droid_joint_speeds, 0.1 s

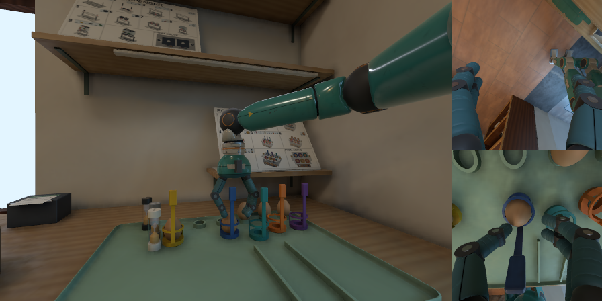R joints 81 87 -67 89 -82 83 -36, 490 -435 73, -5 2 -100, -54 -84 1, 41, tips 0 -30 146, 12 29 147, -12 29 147. L joints 124 136 -86 127 -69 105 -71, 246 470 242, 0 0 -100, 0 -100 0, 126, tips 0 75 145, 12 -74 147, -12 -74 147. Torso joints 439. Base. Head -46 0. Camera 167 -65 231, 70 -72 0, -72 -70 0

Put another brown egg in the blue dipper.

[-0.01, 0.00, 0.00, -0.03, 0.00, 0.00, -0.04, 0.67, 0.000, 0.000, 0.000, 0.000, 0.000, 0.000, 0.000, 0.000, 0.000, 0.00, 0.00, 0.00, 0.00, 0.00, 0.00, 0.00, 0.00, 0.000, 0.000, 0.000, 0.000, 0.000, 0.000, 0.000, 0.000, 0.000, 0.000, 0.000, 0.000, 0.00, 0.00, 0.00]
